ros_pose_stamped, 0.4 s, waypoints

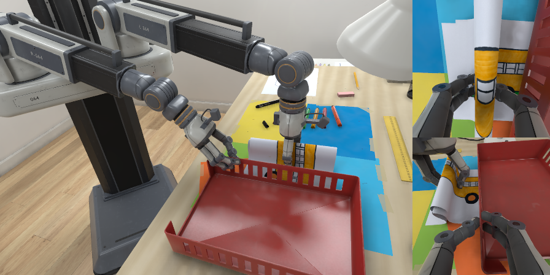R 583 293 58, 50 50 -71, 71 -71 0, 0, tips 0 -8 145, 12 7 146, -12 8 146. L 616 442 27, 1 0 -100, 70 -72 0, 13, tips 0 19 144, 12 -12 145, -12 -11 145. Camera 1088 67 496, -80 26 -55, 38 92 -12
right_pose: {position: {x: 0.5833, y: 0.2934, z: 0.0581}, orientation: {x: -0.854, y: -0.352, z: -0.354, w: 0.148}}
right_gripper: {position: 0.0000}
right_thumb: {thumb_x: 0.0000, thumb_y: -0.0084, thumb_z: 0.1448}
right_index: {index_x: 0.0115, index_y: 0.0068, index_z: 0.1459}
right_middle: {middle_x: -0.0115, middle_y: 0.0076, middle_z: 0.1464}
left_pose: {position: {x: 0.6163, y: 0.4417, z: 0.0274}, orientation: {x: -0.926, y: -0.377, z: -0.003, w: 0.000}}
left_gripper: {position: 0.0133}
left_thumb: {thumb_x: 0.0000, thumb_y: 0.0189, thumb_z: 0.1441}
left_index: {index_x: 0.0115, index_y: -0.0118, index_z: 0.1455}
left_middle: {middle_x: -0.0115, middle_y: -0.0112, middle_z: 0.1452}

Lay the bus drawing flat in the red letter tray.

right_thumb: {thumb_x: 0.0000, thumb_y: 0.0010, thumb_z: 0.1405}
right_index: {index_x: 0.0115, index_y: 0.0002, index_z: 0.1429}
right_middle: {middle_x: -0.0115, middle_y: -0.0002, middle_z: 0.1434}
left_pose: {position: {x: 0.6227, y: 0.4352, z: 0.0300}, orientation: {x: -0.926, y: -0.377, z: -0.004, w: 0.000}}
left_gripper: {position: 0.0150}
left_thumb: {thumb_x: 0.0000, thumb_y: 0.0209, thumb_z: 0.1452}
left_index: {index_x: 0.0115, index_y: -0.0121, index_z: 0.1457}
left_middle: {middle_x: -0.0115, middle_y: -0.0114, middle_z: 0.1466}
